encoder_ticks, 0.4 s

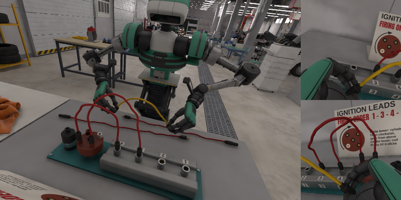R joints 33 56 -41 119 49 -42 75, 501 -89 164, 8 73 -68, 99 -11 0, 12, tips 14 34 124, 24 61 125, 5 61 125, -10 43 56, -22 42 51. L joints 43 74 -62 127 17 -39 122, 494 168 143, 34 -65 -68, -90 -44 -2, 13, tips 15 -32 124, 24 -60 125, 5 -60 125, -10 -43 56, -22 -42 51. Torso joints 284. Base. Camera 988 176 523, -86 -19 -48, -28 95 11
2422,2683,1583,3405,2600,1573,2898,12,14,34,124,24,61,125,5,61,125,-10,43,56,-22,42,51,2536,2887,1345,3495,2236,1600,3435,13,15,-32,124,24,-60,125,5,-60,125,-10,-43,56,-22,-42,51,284,0,0,2048

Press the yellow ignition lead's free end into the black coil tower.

2368,2797,1639,3380,2734,1705,2862,0,17,57,115,23,52,122,5,47,119,-10,43,56,-21,42,51,2519,2607,1332,3503,2019,1262,3591,0,19,-64,110,21,-44,119,5,-44,117,-10,-43,56,-21,-42,51,285,0,0,2048
